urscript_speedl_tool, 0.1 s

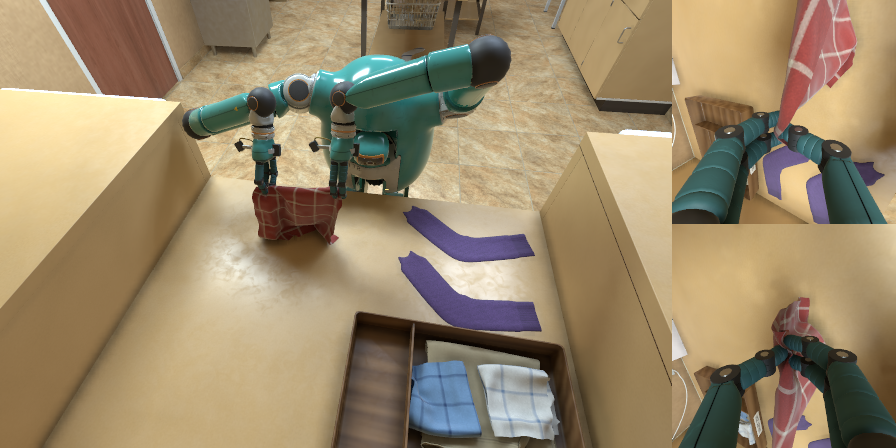R -230 681 703, -9 91 -41, 19 42 89, 0, tips 0 -5 142, 12 8 145, -12 7 145. L -21 645 645, -9 90 -43, 20 44 88, 0, tips 0 0 142, 12 -6 146, -12 -3 145. Base. Camera 878, -4 77 64, 100 5 0

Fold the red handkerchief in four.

speedl(in_tool([0.014, -0.045, 0.132, 0.03, -0.01, 0.01]), a=5) # right
rq_move(255) # right
set_thumb([0.000, 0.000, 0.000]) # right
set_index([0.000, 0.000, 0.000]) # right
set_middle([0.000, 0.000, 0.000]) # right
speedl(in_tool([0.009, -0.056, 0.149, 0.06, 0.00, -0.01]), a=5) # left
rq_move(255) # left
set_thumb([0.000, 0.000, 0.000]) # left
set_index([0.000, 0.000, 0.000]) # left
set_middle([0.000, 0.000, 0.000]) # left
set_base([0.000, 0.000, 0.00])
